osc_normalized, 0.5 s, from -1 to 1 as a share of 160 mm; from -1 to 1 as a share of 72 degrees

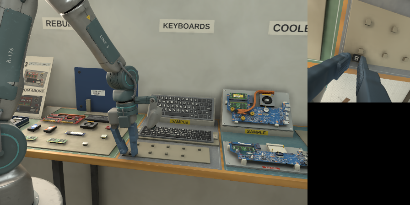R 409 -103 19, 5 -11 -99, 41 -90 13, 18. Base. Camera -217 -658 427, 77 58 -27, 60 -80 2

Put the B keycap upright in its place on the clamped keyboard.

[-0.023, 0.048, -0.002, -0.005, -0.001, 0.220, 0.60, 0.000, 0.000, 0.000]
